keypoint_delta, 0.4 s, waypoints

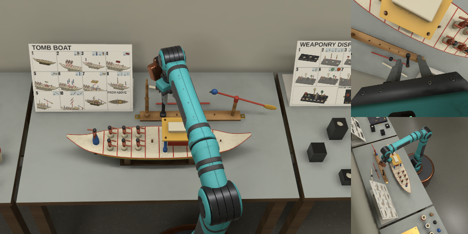R 47 1479 1175, 0 100 -1, -78 0 -62, 40. Camera 1696, 4 81 59, 100 -5 0

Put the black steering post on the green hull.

R479530561512501473487501529
